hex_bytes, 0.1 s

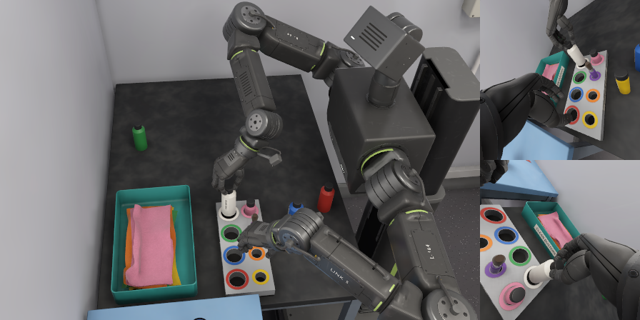R -3 968 803, 0 100 0, -89 0 -45, 16, tips 13 24 105, 18 52 105, 4 53 106, -11 46 102, -24 48 92. L 72 955 615, 0 100 0, 78 0 -63, 32, tips 12 -17 104, 18 -61 105, 3 -62 105, -11 -62 102, -23 -64 92. Base. Camera 1107, 2 73 68, 100 -3 0

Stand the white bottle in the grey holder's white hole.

80C805810800800800FE0800800800800800800800800800800800800800800800800800800800800800983800800800800800800800800800800800800800800800800800800
